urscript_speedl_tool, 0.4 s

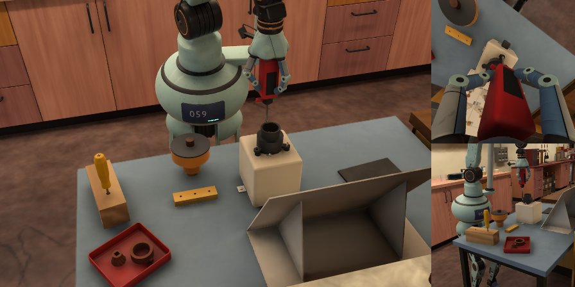R 114 583 997, 1 100 1, 98 -1 22, 40, tips 0 -25 145, 26 16 146, -25 16 146. Base. Camera 886, -2 61 79, 100 3 0

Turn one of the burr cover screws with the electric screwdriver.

speedl(in_tool([-0.001, 0.000, -0.014, 0.00, 0.00, 0.00]), a=5)
rq_move(209)
set_thumb([0.000, 0.000, 0.000])
set_index([-0.002, 0.002, 0.000])
set_middle([0.000, 0.000, 0.000])
set_base([0.000, 0.000, 0.000])
